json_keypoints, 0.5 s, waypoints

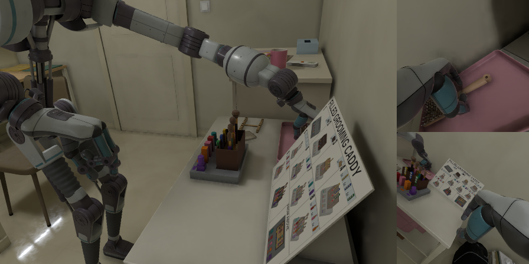R 491 -402 213, 22 5 -97, 95 20 22, 13, tips 21 34 153, 23 82 155, 9 55 93. L 952 189 16, 0 2 -100, -100 1 0, 14, tips 24 -34 133, 26 -81 135, 9 -54 84. Base. Camera 864 -794 528, -31 84 -44, 95 31 -7
{"right": {"points": [465.2, -407.8, 329.9, 475.5, -405.6, 209.2, 507.4, -398.7, 216.7], "thumb": [21.4, 34.3, 152.8], "index": [23.1, 81.6, 154.9], "middle": [8.5, 54.7, 92.7]}, "left": {"points": [951.7, 186.9, 136.2, 935.4, 189.1, 16.1, 969.1, 188.8, 16.3], "thumb": [24.5, -33.6, 133.2], "index": [25.9, -81.4, 134.9], "middle": [8.7, -53.9, 84.5]}, "base": [0.0, 0.0, 0.000]}

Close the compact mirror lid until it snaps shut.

{"right": {"points": [464.8, -407.6, 330.2, 475.0, -405.4, 209.4, 507.1, -398.5, 217.0], "thumb": [21.5, 34.1, 152.8], "index": [22.6, 80.7, 154.7], "middle": [8.9, 54.1, 92.3]}, "left": {"points": [951.9, 187.0, 163.0, 935.0, 189.3, 43.0, 969.6, 189.0, 43.1], "thumb": [24.5, -33.7, 132.6], "index": [25.8, -82.0, 134.9], "middle": [8.7, -54.6, 92.4]}, "base": [0.1, 0.2, 0.000]}
